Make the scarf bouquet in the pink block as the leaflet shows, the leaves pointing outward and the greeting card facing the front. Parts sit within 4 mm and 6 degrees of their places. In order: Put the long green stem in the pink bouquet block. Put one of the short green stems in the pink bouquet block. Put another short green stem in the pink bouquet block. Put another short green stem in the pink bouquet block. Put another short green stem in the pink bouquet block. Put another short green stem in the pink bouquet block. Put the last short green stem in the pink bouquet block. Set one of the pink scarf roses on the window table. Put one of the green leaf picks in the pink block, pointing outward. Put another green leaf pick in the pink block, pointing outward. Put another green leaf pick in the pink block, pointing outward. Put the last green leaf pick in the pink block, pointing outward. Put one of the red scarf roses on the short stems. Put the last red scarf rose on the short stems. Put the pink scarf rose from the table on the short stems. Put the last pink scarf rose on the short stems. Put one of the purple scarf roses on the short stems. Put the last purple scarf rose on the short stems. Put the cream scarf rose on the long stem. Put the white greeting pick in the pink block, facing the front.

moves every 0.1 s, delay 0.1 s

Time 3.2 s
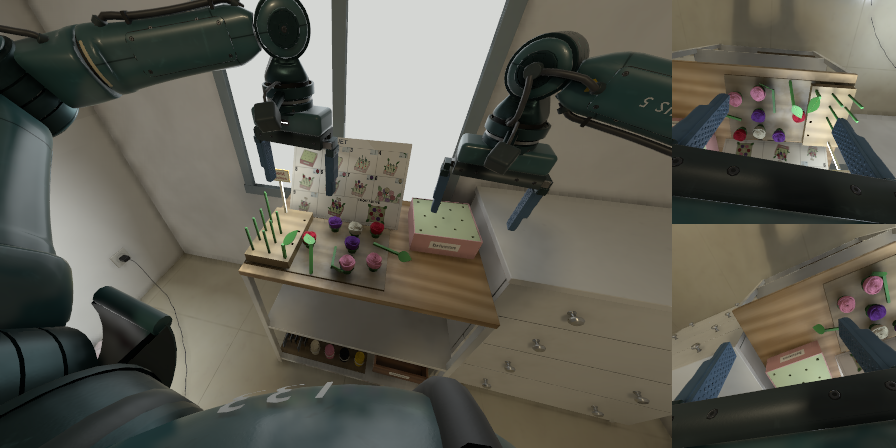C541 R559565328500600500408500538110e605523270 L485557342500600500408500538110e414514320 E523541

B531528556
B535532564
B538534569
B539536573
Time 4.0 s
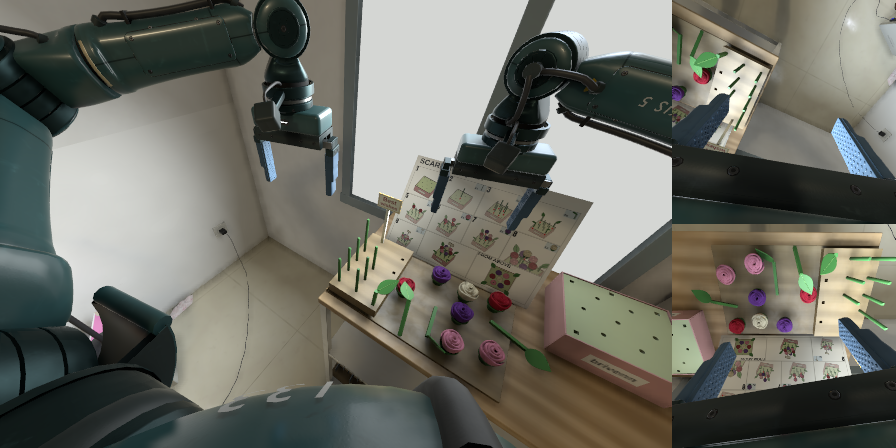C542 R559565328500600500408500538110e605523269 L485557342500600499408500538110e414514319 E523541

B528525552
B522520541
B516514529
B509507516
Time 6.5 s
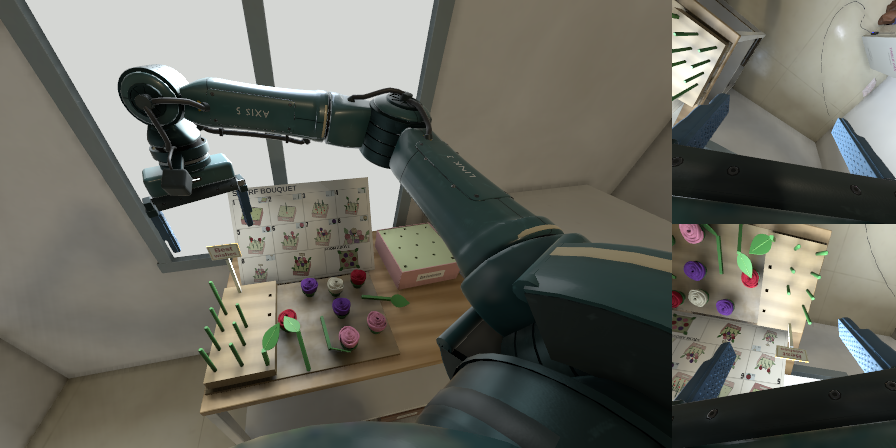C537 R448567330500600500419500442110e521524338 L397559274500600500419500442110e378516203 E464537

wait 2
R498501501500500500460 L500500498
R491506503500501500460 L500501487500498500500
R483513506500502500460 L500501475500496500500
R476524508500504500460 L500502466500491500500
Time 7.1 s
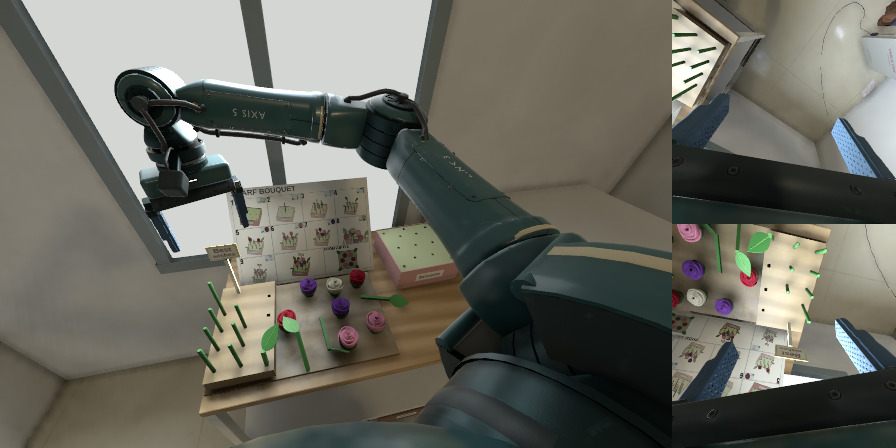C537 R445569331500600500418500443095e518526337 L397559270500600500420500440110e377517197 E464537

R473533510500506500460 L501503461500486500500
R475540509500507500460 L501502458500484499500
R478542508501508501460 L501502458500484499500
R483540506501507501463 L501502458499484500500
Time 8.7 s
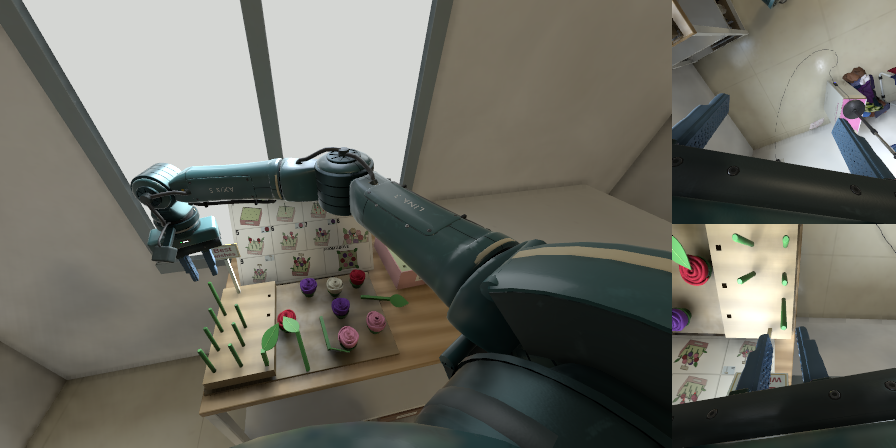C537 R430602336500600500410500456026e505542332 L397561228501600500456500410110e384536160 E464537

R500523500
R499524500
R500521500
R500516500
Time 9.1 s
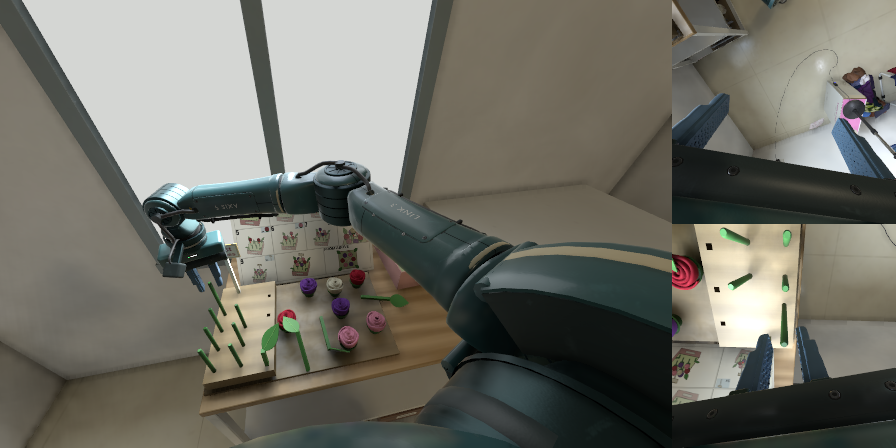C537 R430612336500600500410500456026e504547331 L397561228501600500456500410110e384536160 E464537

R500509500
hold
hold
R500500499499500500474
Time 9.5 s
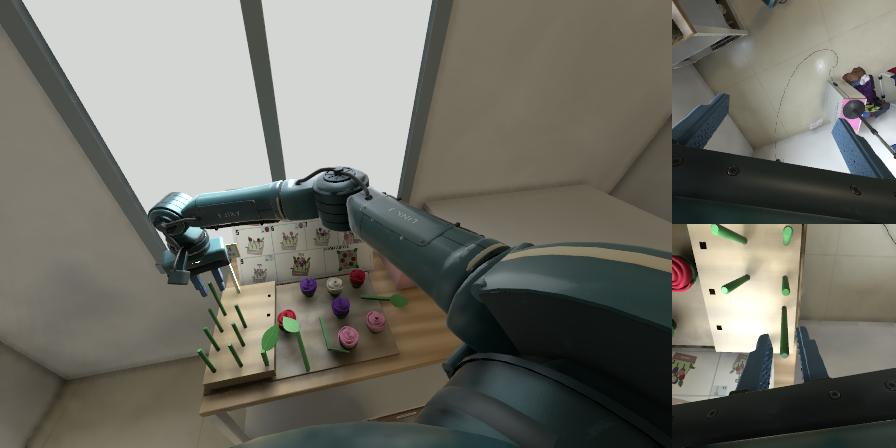C537 R430614336500600500410500456026e504548331 L397561228501600500456500410110e384536160 E464537

hold
R500500500
hold
hold
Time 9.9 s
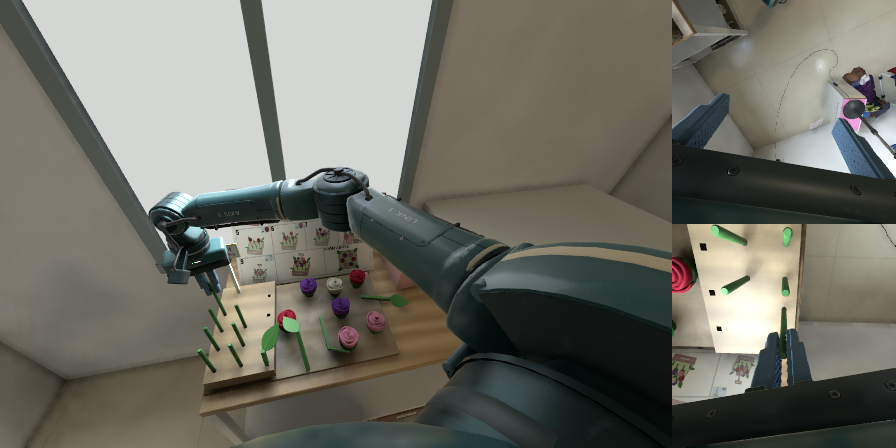C537 R430614336500600499410500456007e504548331 L397561228501600500456500410110e384536160 E464537

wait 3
R500485500
R502469501
R509460504
R519460508500502500500
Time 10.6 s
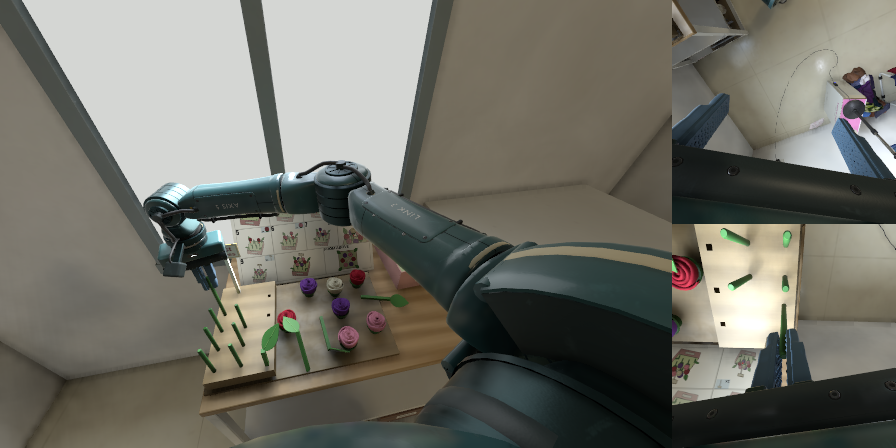C537 R431603337500600500410500456007e507543333 L397561228501600500456500410110e385536160 E464537

R532468513500504500500
R543480517500507500500
R548488520500510499500
R550492521499511499500
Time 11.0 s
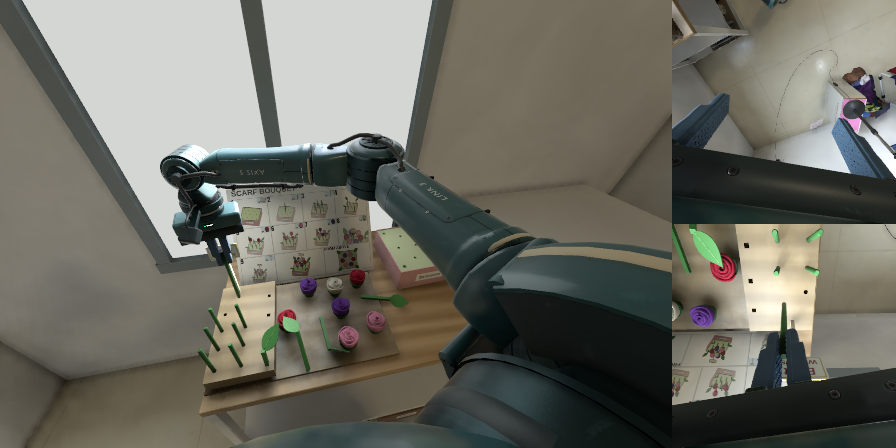C537 R446593343499600500407500463007e524537340 L397561228501600500456500410110e384536160 E464537

R550494521499512500500
R550496521500513500500
R550497521500512499500e546496502
R550497521500512499500e544496499
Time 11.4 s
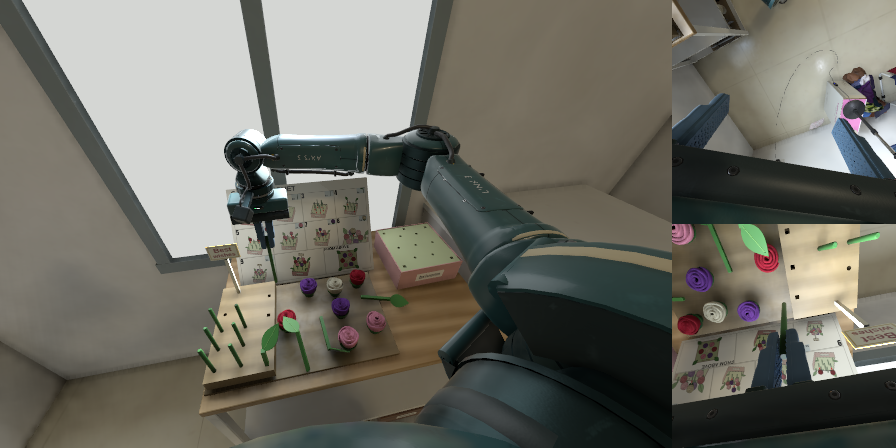C537 R468591352499600500402499481007e546536343 L397561228501600500456500410110e384536160 E464537

R550497521500512499500e545498496
R550497521499512500500
R550498521499512500500
R550498520500512499500
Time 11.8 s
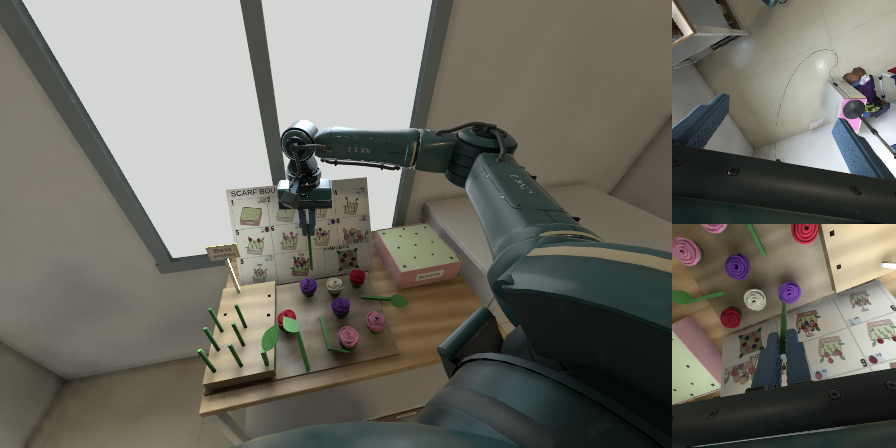C537 R491590362499600500400499500007e565536340 L397561228501600500456500410110e384536160 E464537

R550497521500513499500
R550496521500513500500
R549497521500512500500
R550497521500512499500
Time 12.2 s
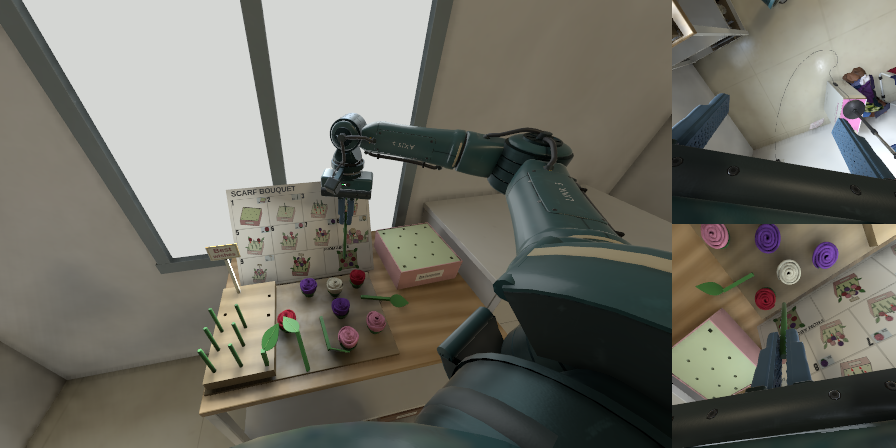C537 R513588371499600500402500519007e581537334 L397561228501600500456500410110e384536160 E464537

R550497521500512499500
R550497521500512500500
R550497521500512500500
R550498521501512499500
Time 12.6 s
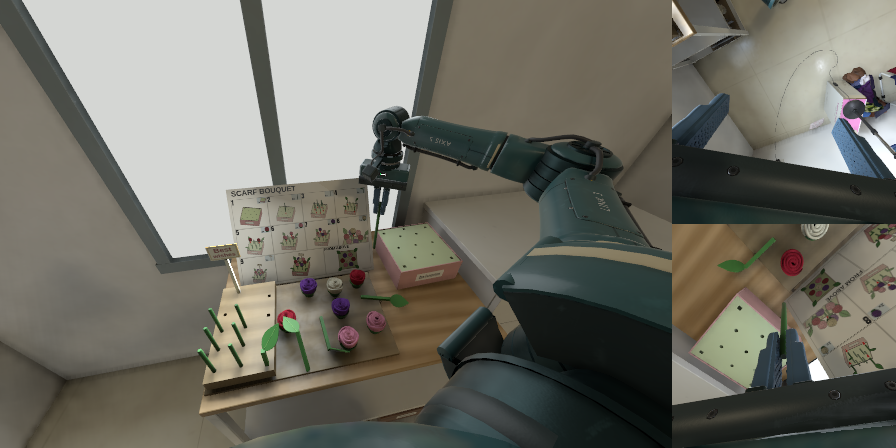C537 R535587380499600499407500537007e591539328 L397561228501600500456500410110e384536160 E464537

R550499520501511499500
R549500520500509500500
R544502519500506500500
R538505516500503500500
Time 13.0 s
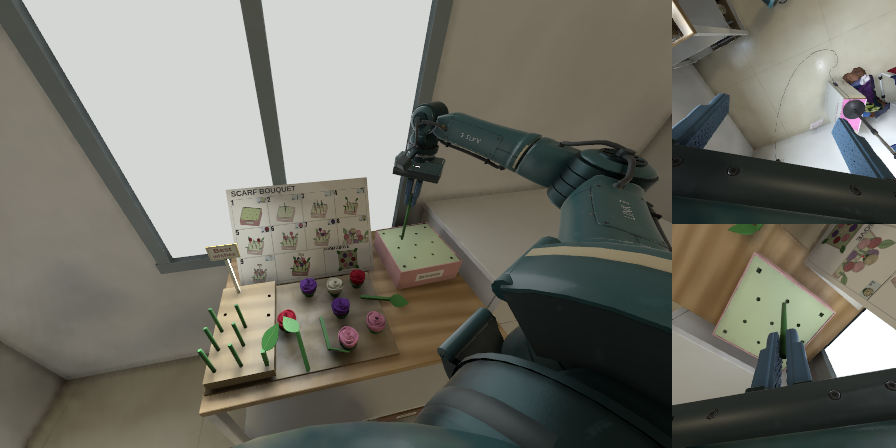C537 R557586389500600499414500551007e595539325 L397561228501600500456500410110e384536160 E464537

R525511510
R512515505501501499500
R504511502
hold
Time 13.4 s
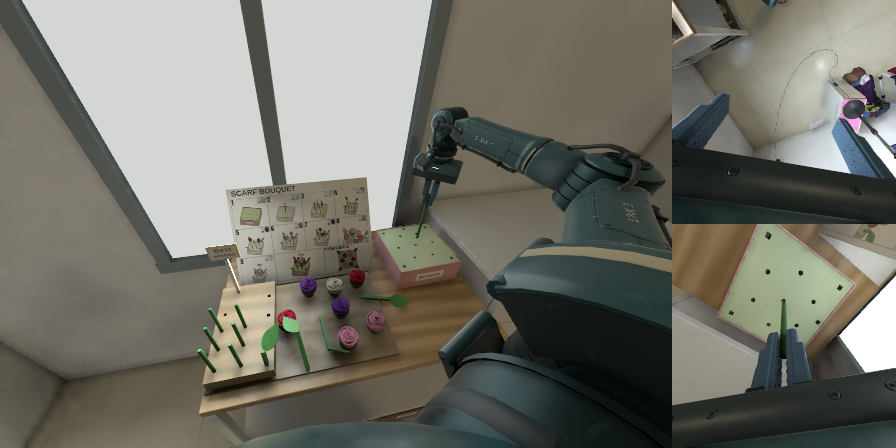C537 R566591393500600500415500553007e596540324 L397561228501600500456500410110e384536160 E464537

hold
hold
R499508499
R499515499
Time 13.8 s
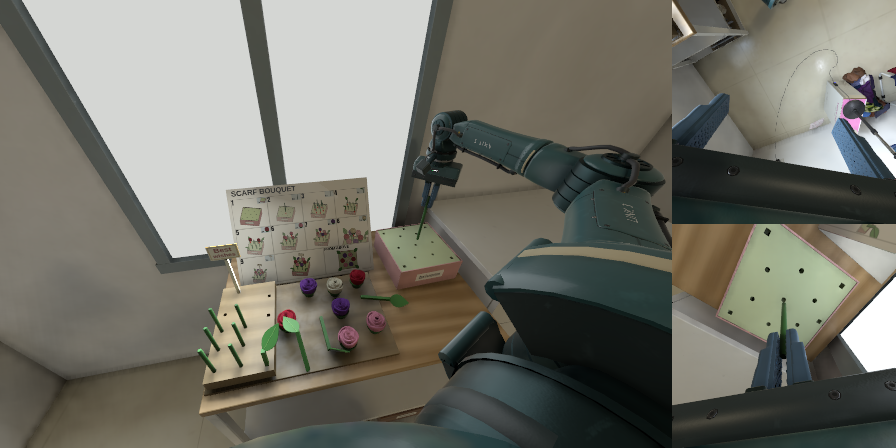C537 R566593393500600500415500553007e596540324 L397561228501600500456500410110e384536160 E464537

R500515499
R500512500
R500515500e499498500 Le500500501
R500518500
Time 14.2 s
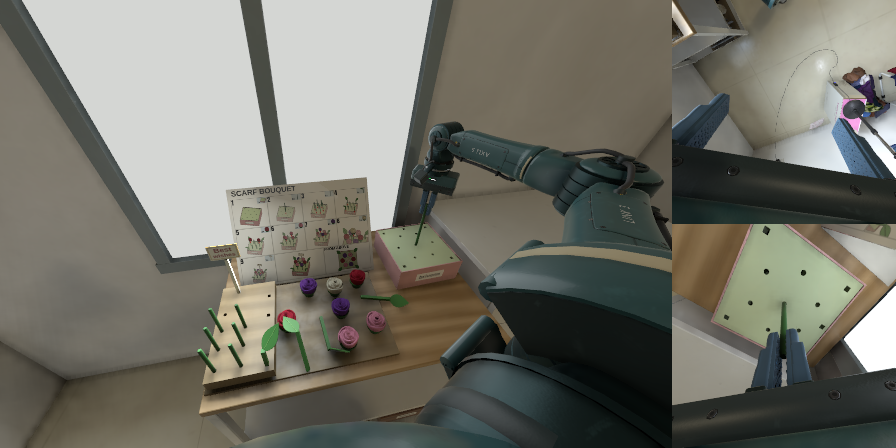C537 R566600393500600500415500553007e596541324 L397561228501600500456500410110e384536160 E464537

R500519500
R500520500
R500515500
R500509500
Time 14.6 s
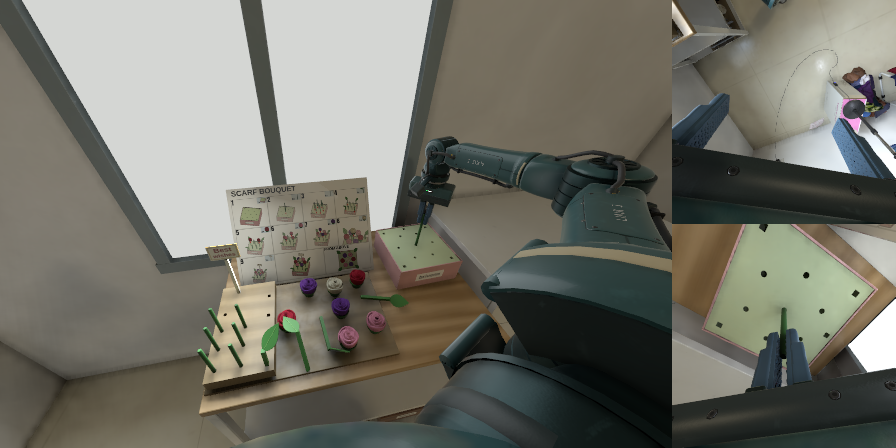C537 R566608393500600500415500553007e595542324 L397561228501600500456500410110e384536160 E464537

R500504500
hold
hold
R500501500500500500513
hold
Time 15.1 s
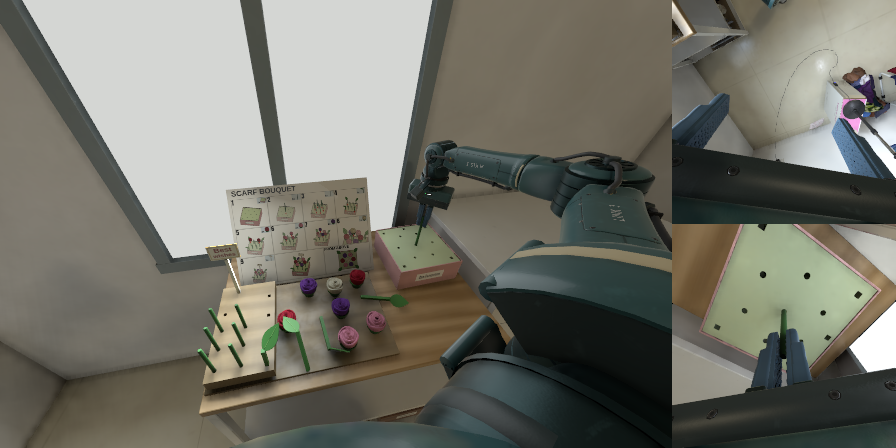C537 R566609393500600500415500553008e595542324 L397561228501600500456500410110e384536160 E464537

hold
hold
hold
hold
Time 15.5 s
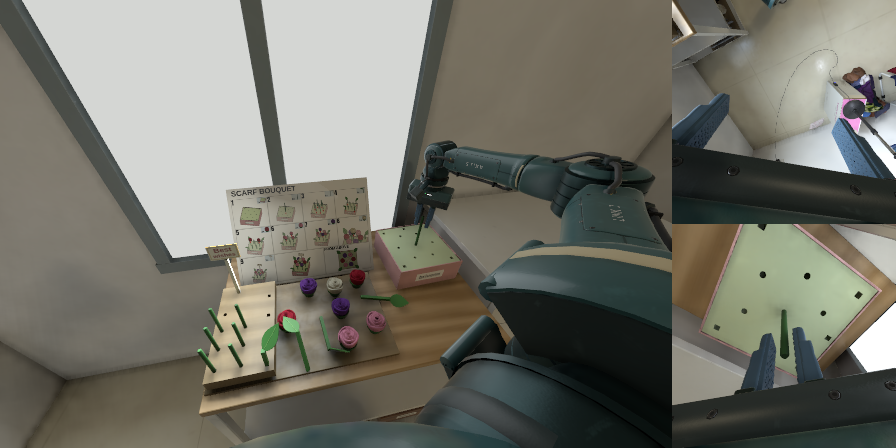C537 R566609393500600500415500553020e595542324 L397561228501600500456500410110e384536160 E464537

hold
hold
R500485500
R498471499500500500506
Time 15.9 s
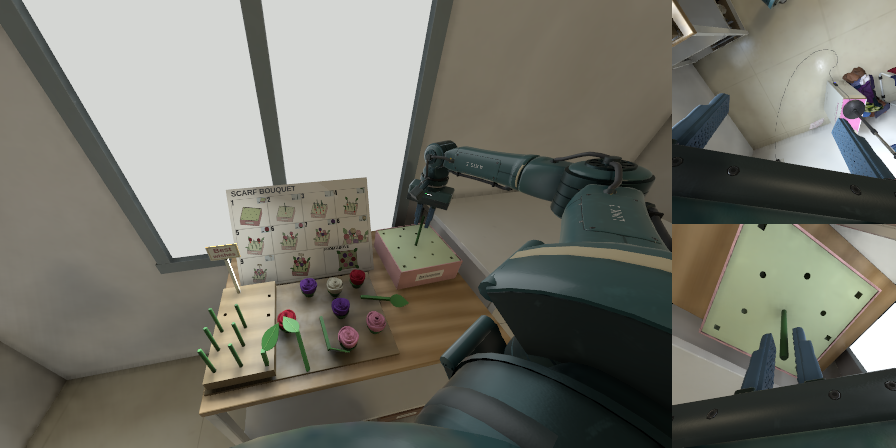C537 R566608393500600500415500553020e596542324 L397561228501600500456500410110e384536160 E464537

R487466493500498500500
R474469486500497500500
R463481480500494500500
R455492476499491500500
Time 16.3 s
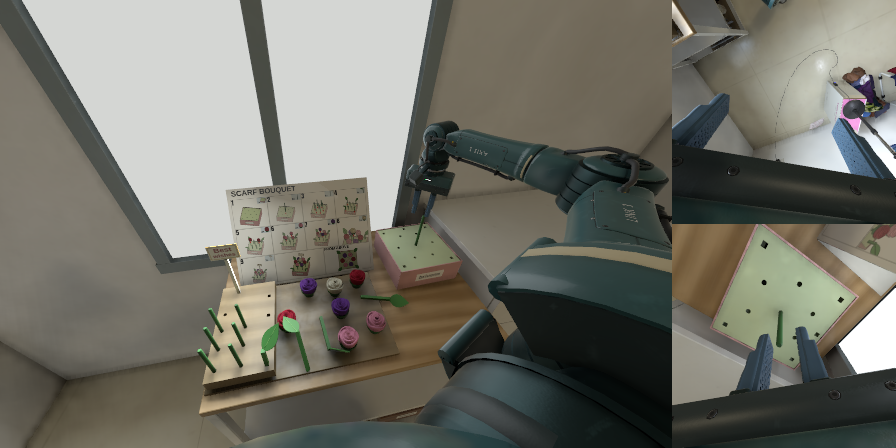C537 R558594389500600501413500550026e597540323 L397561228501600500456500410110e384536160 E464537

R452499475499488500500
R452503475500487500500
R453505475500487500500
R453505475499487500500e484497511
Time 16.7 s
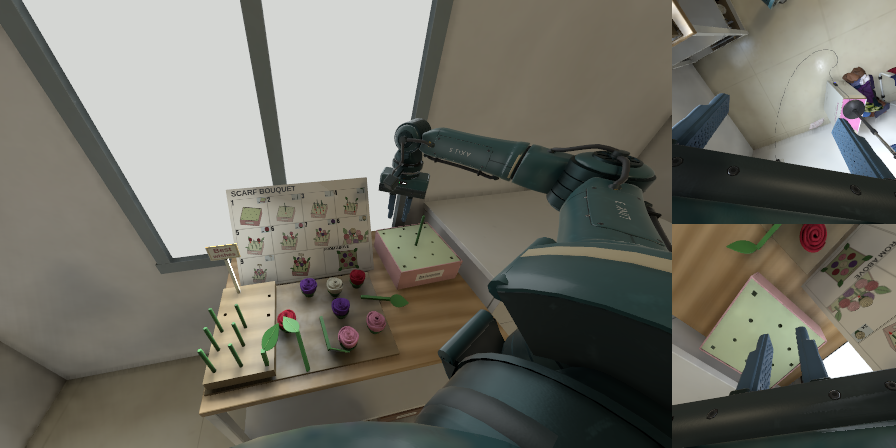C537 R537594377501600501406500533026e592540327 L397561228501600500456500410110e384536160 E464537

R453506475499487501500e481496513
R453506475500487501500
R453506475500487500500
R453506475500487500500
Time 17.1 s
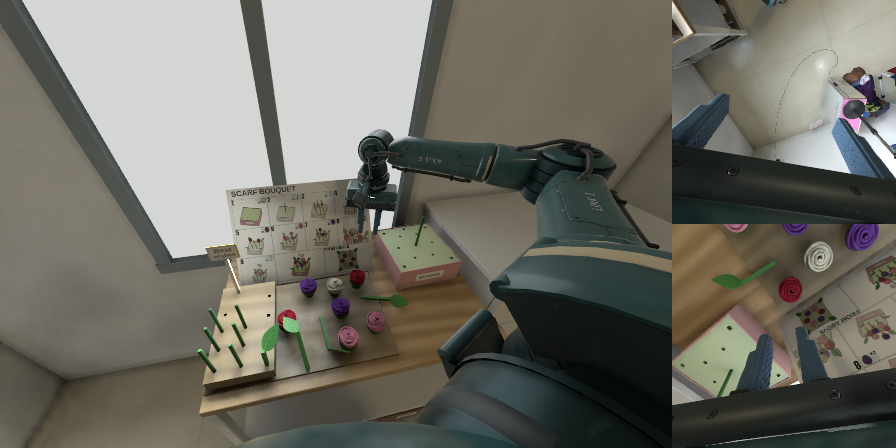C537 R517597366500600500401500514026e582539333 L397561228501600500456500410110e384536160 E464537

R453506474499487500500
R453505475499487501500
R453506475500487501500e463498513 Le500500501
R453506475500487500500
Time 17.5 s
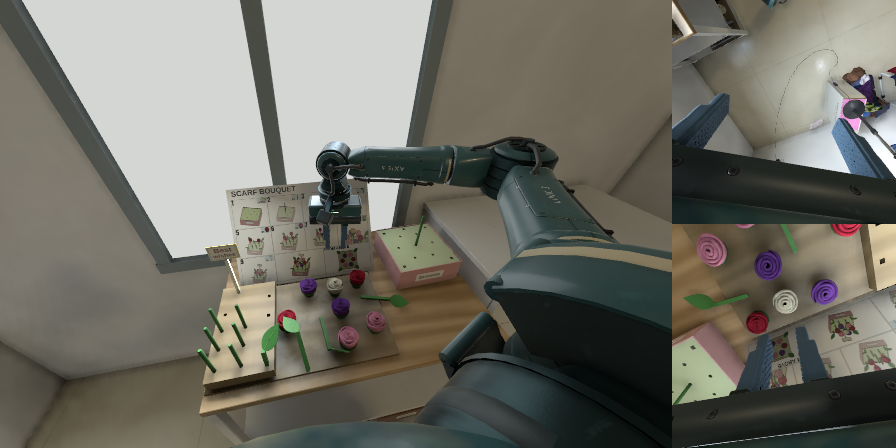C537 R496599355500600500400500493026e567540340 L397561228501600500456500410110e384536160 E464537

R453505475500487500500
R453506475500487500500
R453507475500487501500
R453507475500488501500
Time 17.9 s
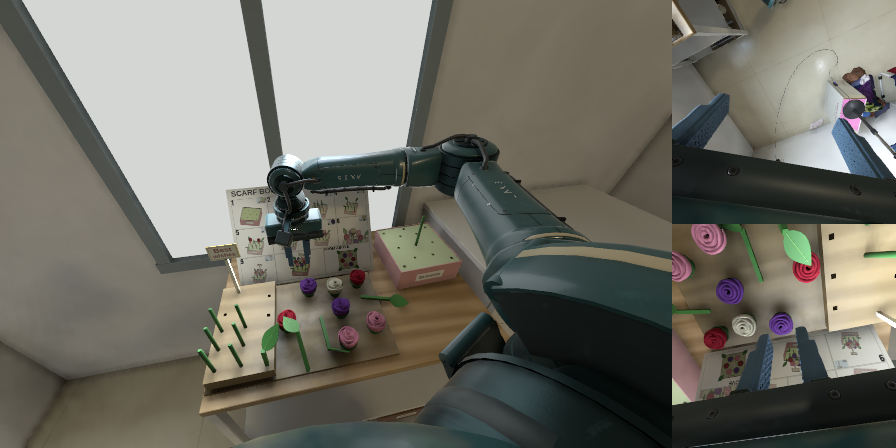C537 R475602344501600500404501474026e547541343 L397561228501600500456500410110e384536160 E464537

R453507475500488500500
R455508475500490500500
R459509477500493501500e457504492
R465511481500496501500e464504491
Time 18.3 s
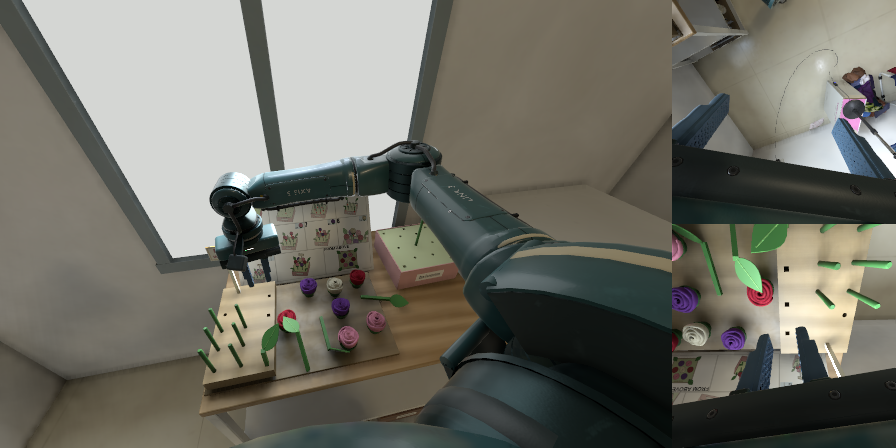C537 R454606332501600500409501458026e526543341 L397561228501600500456500410110e384536160 E464537

R477515488e477506493
R488517494
R496510498
R499503500
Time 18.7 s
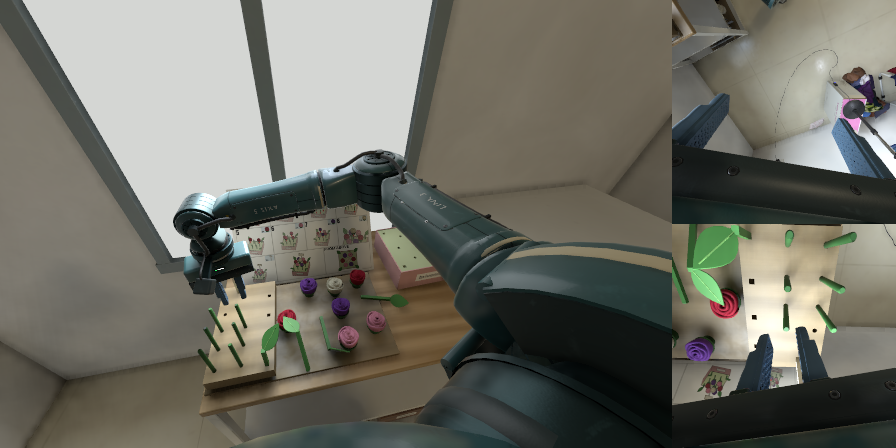C537 R446612328501600500410500456026e519545339 L397561228501600500456500410110e384536160 E464537

hold
hold
R500507500
R501515500500499500500
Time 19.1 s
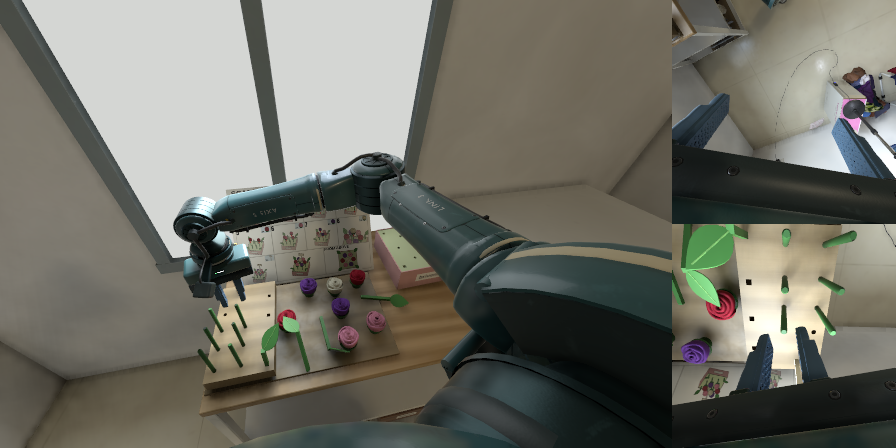C537 R445613328500600500410500456026e519546339 L397561228501600500456500410110e384536160 E464537

R501519500
R500519500
R499517500
R500513500
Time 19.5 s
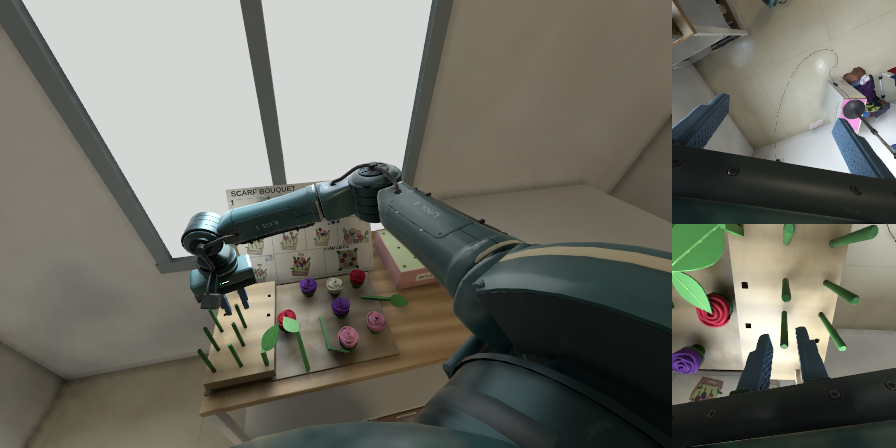C537 R445621328500600500411500455026e518550338 L397561228501600500456500410110e384536160 E464537

R500507500
hold
hold
R501500500500500500474
hold
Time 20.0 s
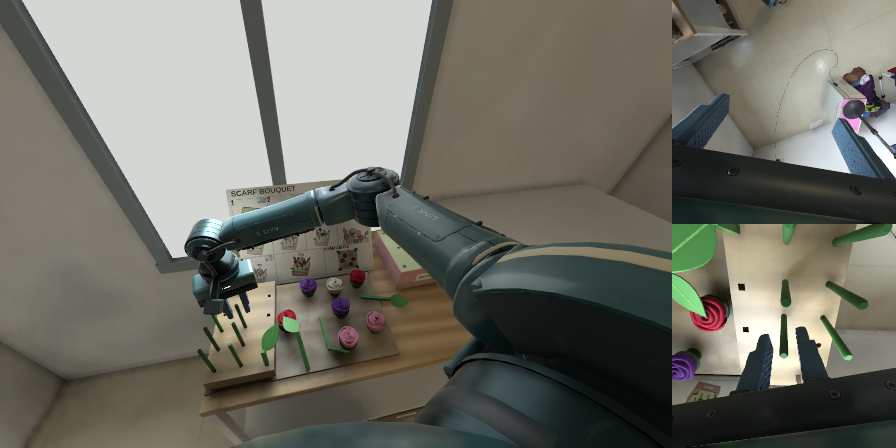C537 R445623328500600500411500455026e518551338 L397561228501600500456500410110e384536160 E464537

hold
hold
hold
hold
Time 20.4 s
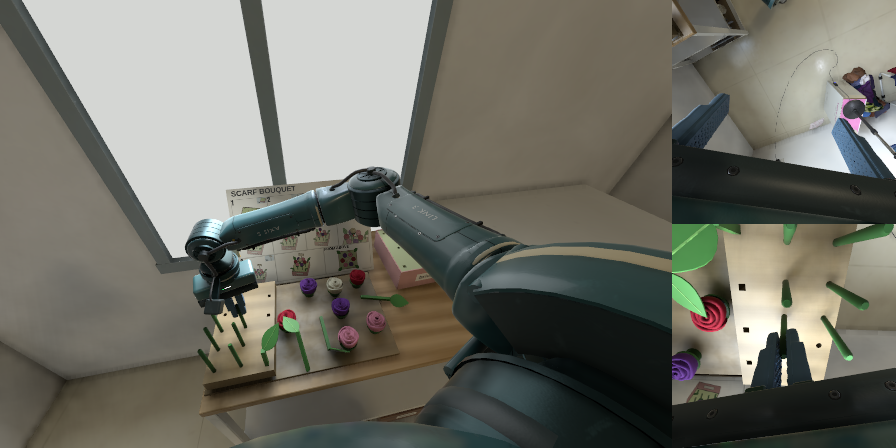C537 R446623328500600500411500455007e518551338 L397561228501600500456500410110e384536160 E464537

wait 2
R500485500
R501470500
R508461502
R518461505500502500500
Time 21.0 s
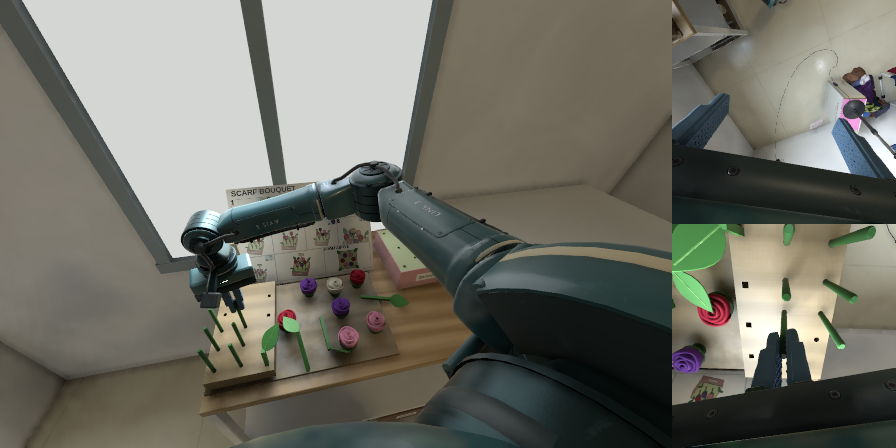C537 R446615328500600500411500455007e521546339 L397561228501600500456500410110e384536160 E464537

R532469508500506500500
R543480510500509500500
R549488512500512500500
R551493513499516499500
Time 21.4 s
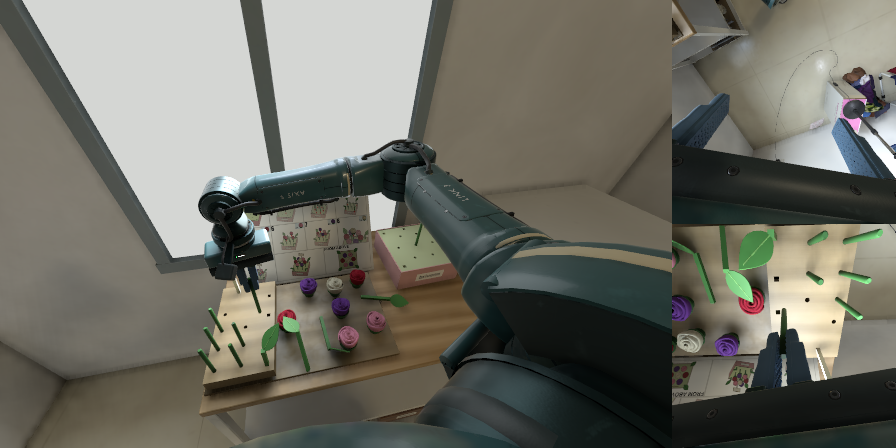C537 R462602332499600501406499465007e539540343 L397561228501600500456500410110e384536160 E464537

R551496513499517499500
R551497513500517500500
R551498513500518500500
R551498514500518499500e549498488
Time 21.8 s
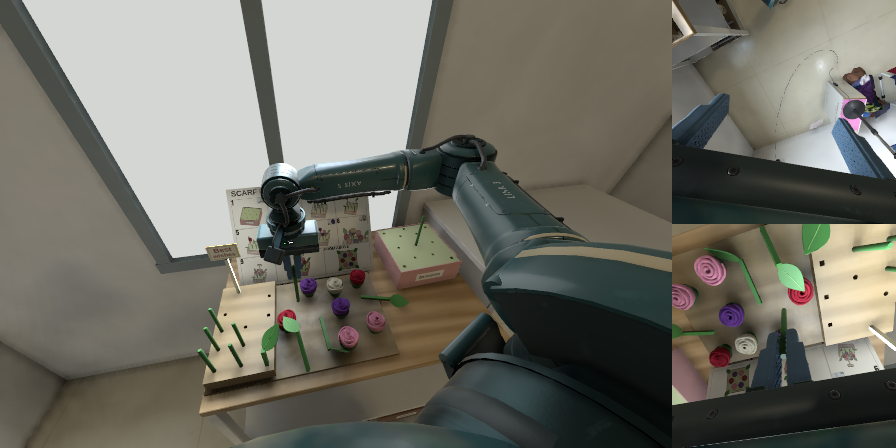C537 R484600337499600500400499490007e563540341 L397561228501600500456500410110e384536160 E464537

R550498515500517499500e548498485
R550498516499517499500e546499481
R550499518499517500500e543500478
R548498521500517500500
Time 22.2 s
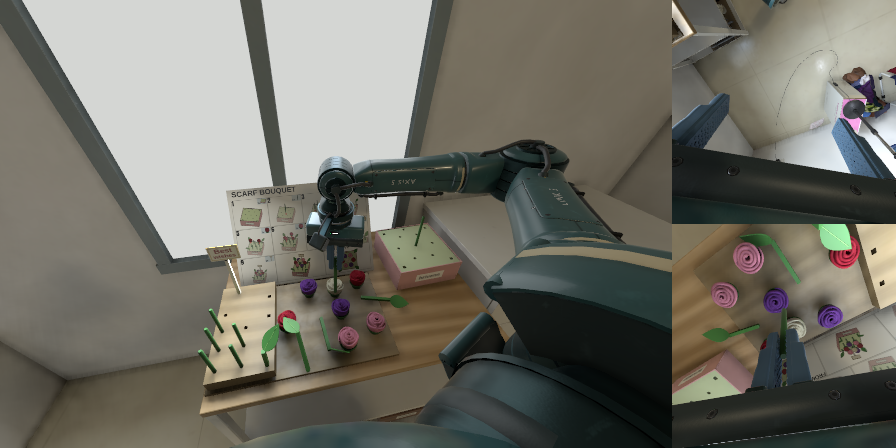C537 R507600344500600500402500517007e584540333 L397562228501600500456500410110e384537160 E464537

R547498523500517499500
R547498524500517499500
R546498526500517500500
R544498528500517500500
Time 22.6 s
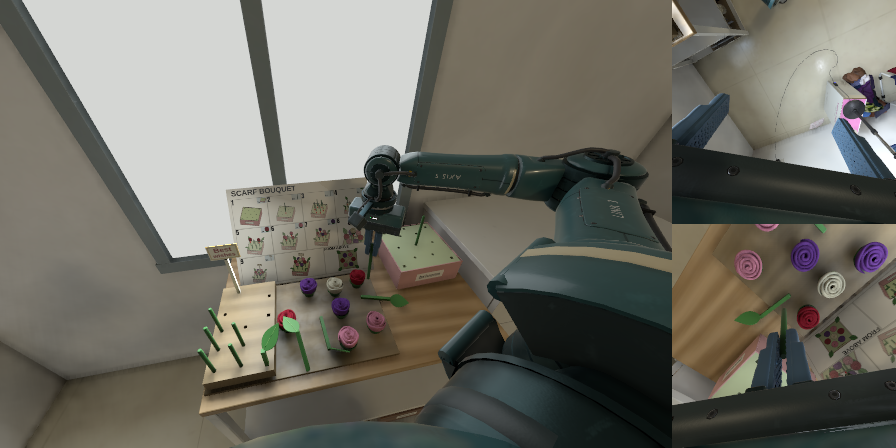C537 R528599355500600500409500542007e598541322 L397561228501600500456500410110e384536160 E464537

R543498530500518499500
R543498531500518499500
R542498532501517500500
R540498533501517500500
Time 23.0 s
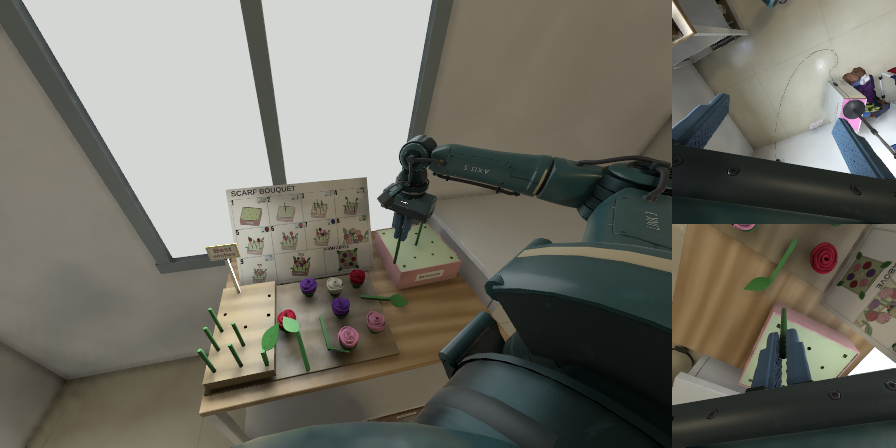C537 R547598368500600499424500565007e603541317 L397561228501600500456500410110e384536160 E464537

R540498533500517499500
R540499534500517499500
R540500534501515500500
R539501533501511500500
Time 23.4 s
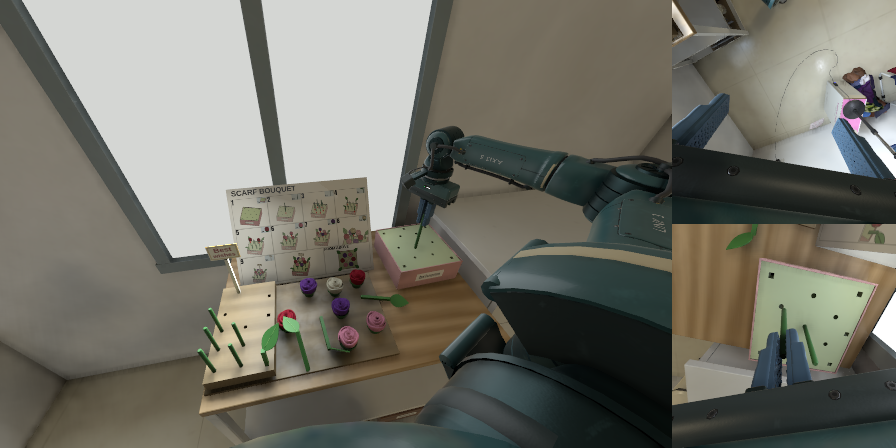C537 R565597383500600499444500583007e602541318 L397561228501600500456500410110e384536160 E464537

R536503530501507499500
R530506526501504499500
R519511517e490498509 Le500500501
R508515508
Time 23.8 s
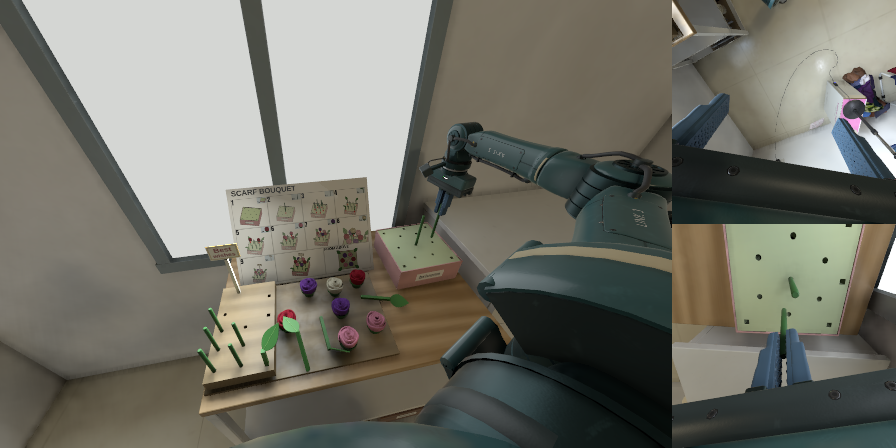C537 R580599395499600500453500588007e598541322 L397561228501600500456500410110e384536160 E464537

R502510503
hold
hold
R499500500
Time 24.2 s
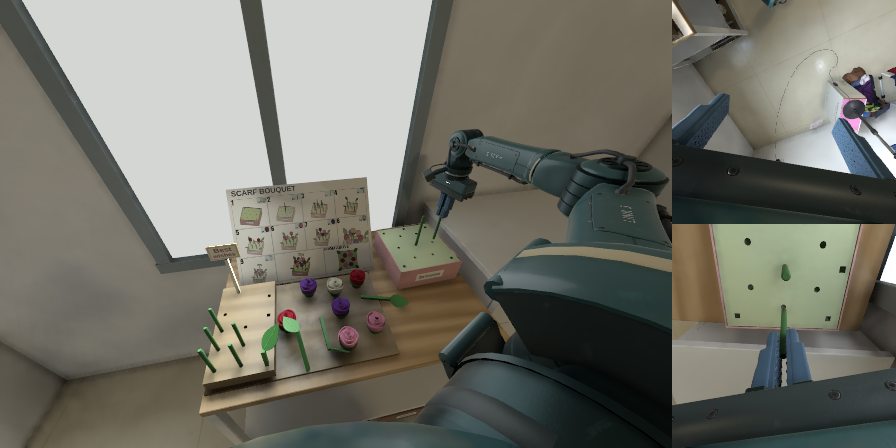C537 R581603396500600500452500588007e597541323 L397561228501600500456500410110e384536160 E464537

hold
R500504500
R500508499
R500509499
R500510500
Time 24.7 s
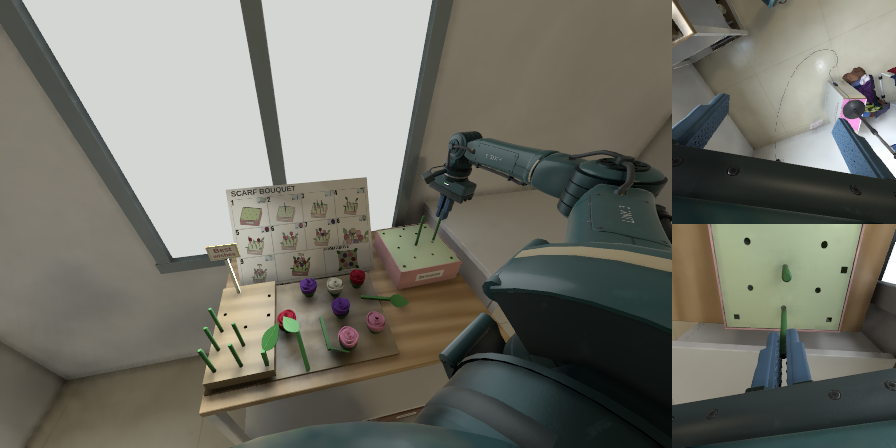C537 R581605396500600500452500588007e597542323 L397561228501600500456500410110e384536160 E464537

R500514500
R500518500
R500520501
R500520501
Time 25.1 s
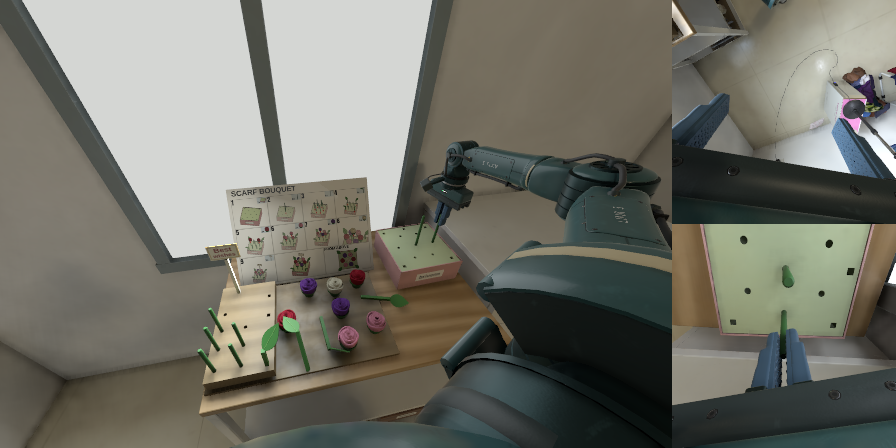C537 R581612396500600500452500588007e596543324 L397561228501600500456500410110e384536160 E464537

R500515500
R500509500
R500504500
hold
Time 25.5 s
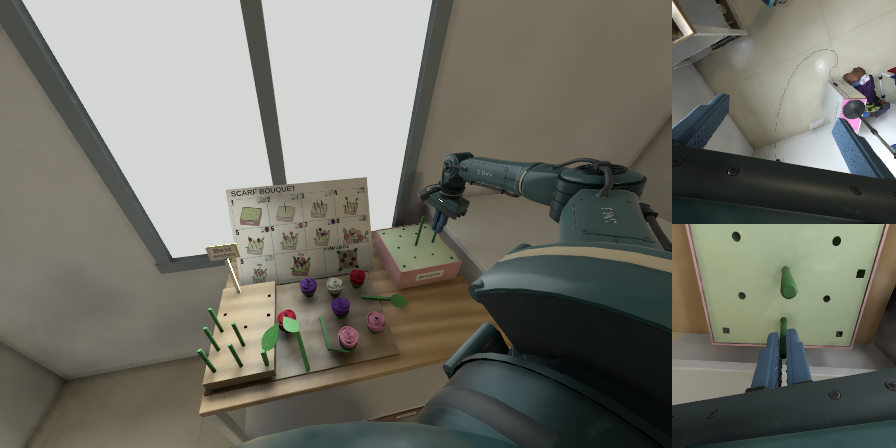C537 R581617396500600500452500588007e595544325 L397561228501600500456500410110e384536160 E464537

hold
R500502500500500500513
hold
hold
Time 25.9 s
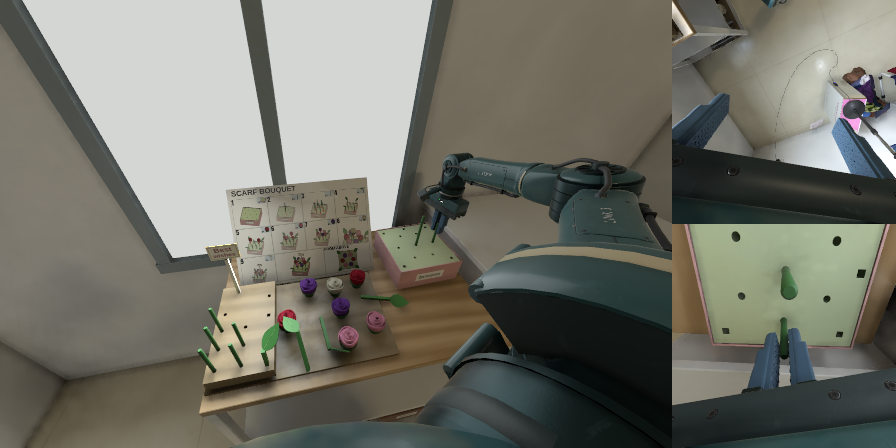C537 R581618396500600500452500588020e595544324 L397561228501600500456500410110e384536160 E464537

hold
hold
hold
hold
R500485500
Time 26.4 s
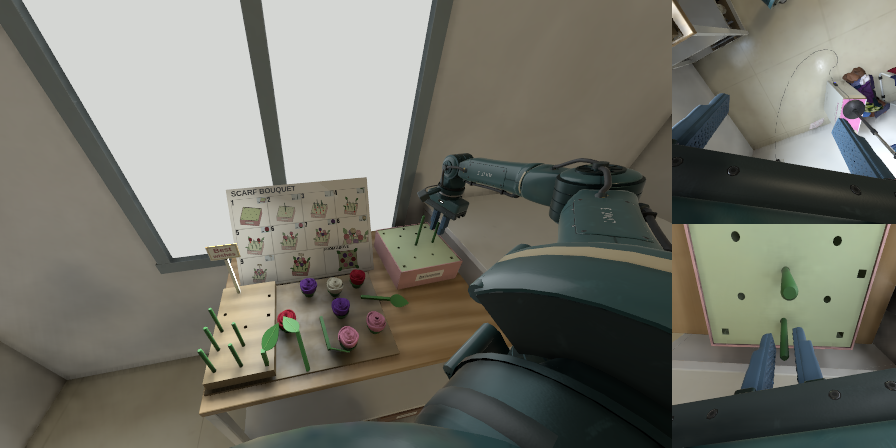C537 R581618396500600500452500588020e595544324 L397561228501600500456500410110e384536160 E464537

R498470499500500500506
R493460496500499500500
R486458491499497500500
R474466484499493500500
